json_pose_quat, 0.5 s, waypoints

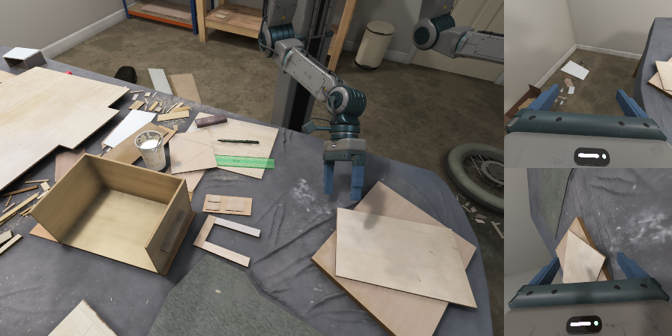R 539 -291 75, 68 -31 -67, -67 10 -73, 110. L 698 247 190, 83 -25 -50, -37 -91 -17, 110. Camera 795 -661 586, -59 30 -75, 40 91 6
{"right": {"position": [0.539, -0.291, 0.075], "rotation": [0.185, -0.563, 0.719, -0.363], "gripper": 0.110}, "left": {"position": [0.698, 0.247, 0.190], "rotation": [0.025, 0.840, -0.208, 0.500], "gripper": 0.110}}

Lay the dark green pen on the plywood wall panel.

{"right": {"position": [0.376, -0.336, 0.088], "rotation": [-0.128, -0.542, 0.775, -0.299]}, "left": {"position": [0.698, 0.247, 0.189]}}
